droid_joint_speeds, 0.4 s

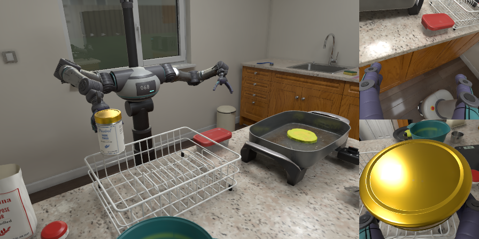R joints 136 51 33 82 92 24 -57, 510 -332 233, 84 0 -55, 1 -100 0, 70, tips 0 -41 97, 8 41 97, -8 39 97. L joints 138 116 66 105 115 76 -124, 276 383 174, 63 -51 -59, -52 -84 17, 83, tips 0 50 96, 8 -49 97, -8 -49 97. Torso joints 389. Camera 1235 -535 525, -78 51 -37, 56 83 -4

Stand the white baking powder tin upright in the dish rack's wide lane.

[-0.31, -0.09, -0.09, -0.09, -0.37, -0.33, 0.42, 0.34, 0.000, 0.000, 0.000, 0.000, 0.000, 0.000, 0.000, 0.000, 0.000, 0.00, 0.00, 0.00, 0.00, 0.00, 0.00, 0.00, 0.00, 0.000, 0.000, 0.000, 0.000, 0.000, 0.000, 0.000, 0.000, 0.000, 0.000]
